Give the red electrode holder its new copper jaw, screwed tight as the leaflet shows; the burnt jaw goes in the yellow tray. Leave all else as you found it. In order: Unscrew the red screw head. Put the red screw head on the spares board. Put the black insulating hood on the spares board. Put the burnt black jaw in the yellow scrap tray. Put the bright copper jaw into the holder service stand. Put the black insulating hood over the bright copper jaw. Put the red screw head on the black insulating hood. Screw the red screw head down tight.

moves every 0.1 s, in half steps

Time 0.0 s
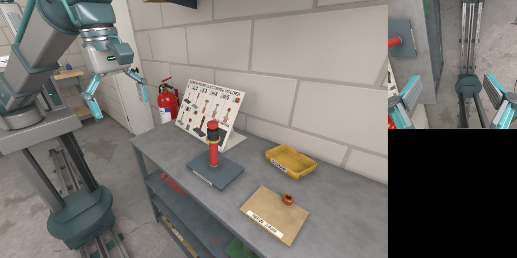C530 R457535344500600500428500431096e437487356

hold
R489504513
R472510533500498500500
R450516559
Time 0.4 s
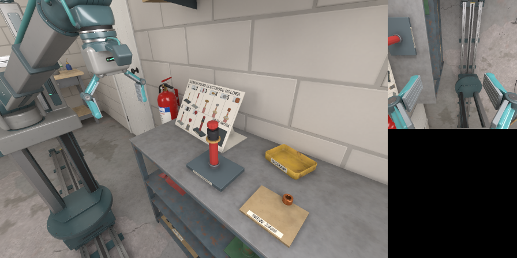C530 R454536347500600500428500430096e435487358

R430522582500496500500
R418526597500494500500
R411530605500494500500
R411530607500494500500
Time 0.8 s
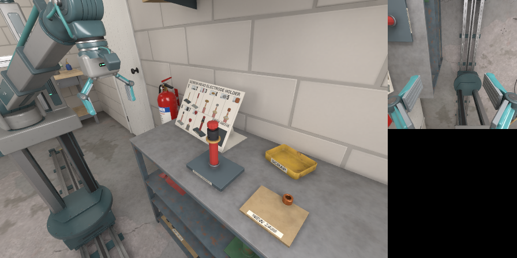C530 R441540362500600500430500428096e422491372

R411530605500494500500
R411528605
R411528605502494501500
R411530605
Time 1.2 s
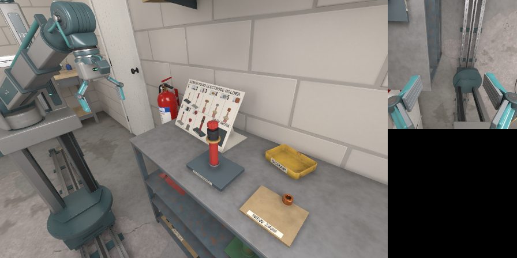C530 R426545380500600500433500426096e407497388

R411530605502494501500
R411530605500494500500
R411530605500494500500
R411530605500494500500
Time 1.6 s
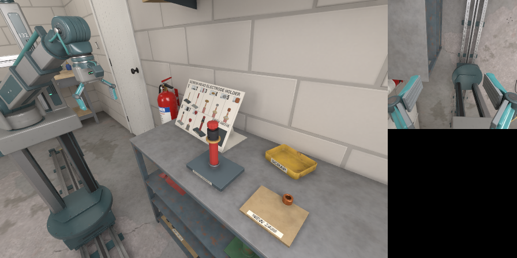C530 R412550398501600500435500424096e392502405

R411530605
R409530604502494501500
R411530605
R419526595501494503500
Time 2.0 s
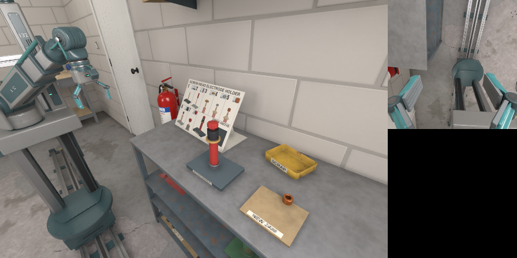C530 R397555415501600500437500422096e377508421

R434522577
R455514552
hold
R492502510
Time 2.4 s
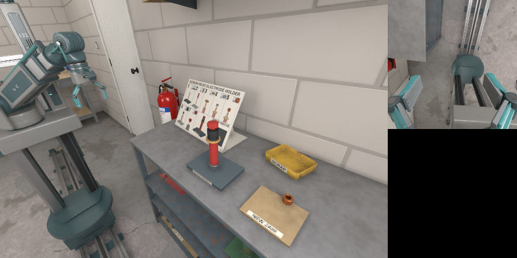C530 R390557424500600500438500421096e368511430

hold
hold
hold
B501500501
B505500503
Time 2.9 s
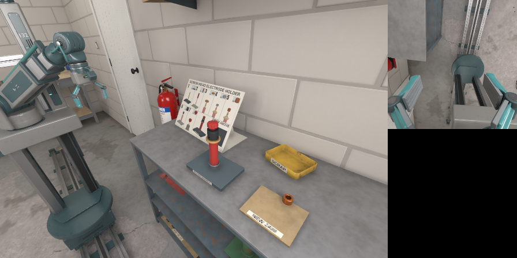C530 R390557424500600500439500421096e368511430

B511500507
B517499511
B522499514
B527499517
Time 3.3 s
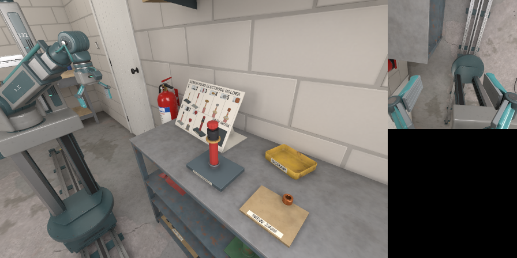C530 R396557423500600500441500419096e373511428

B533498521
B538497524
B543496527
B547495530
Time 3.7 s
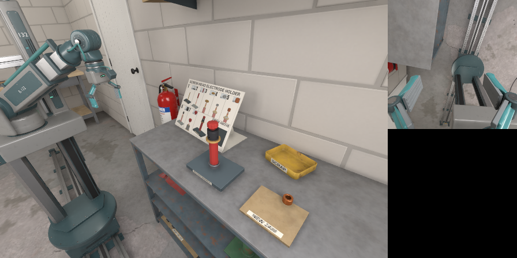C530 R409557420500600500447500415096e385511424

B552494533
B556492535
B560489537
B564487539
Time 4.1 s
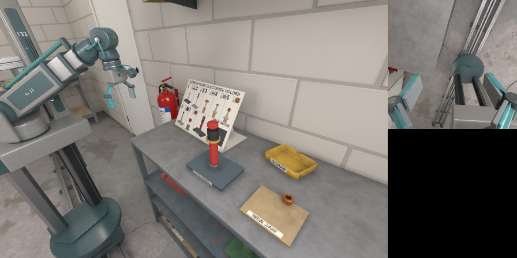C530 R427557416500600500456500410096e402511418

B567485541
B569483542
B570480544
B571477545
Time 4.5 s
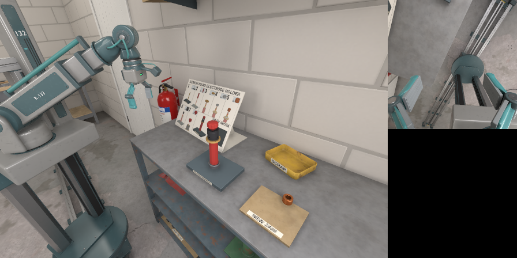C530 R448557411500600500467499405096e423511410

B572474546
B573471546
B572468546
B571466546
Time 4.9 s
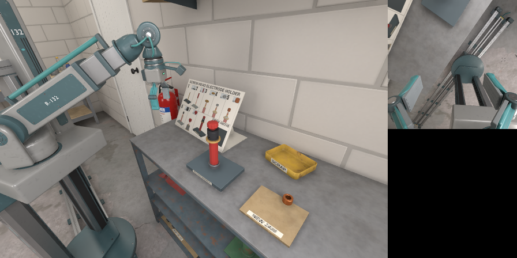C530 R468558404500600500480500402096e443511401

B569465545
B566463544
B563462544
B560462543
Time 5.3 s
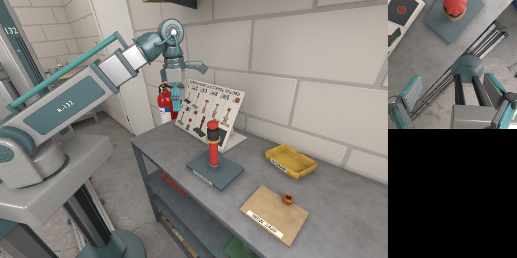C530 R485557397500600500493500400096e461511391

B556461541
B552461539
B549462537
B545463535
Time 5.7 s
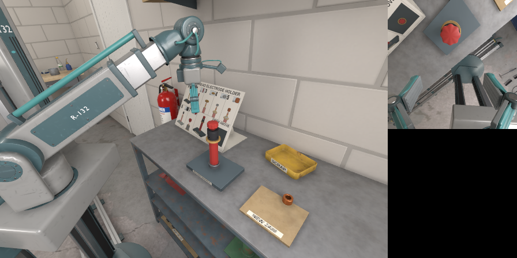C530 R498558392500600500504500400096e476511383

B540465533
B535467530
B531470527
B527473524
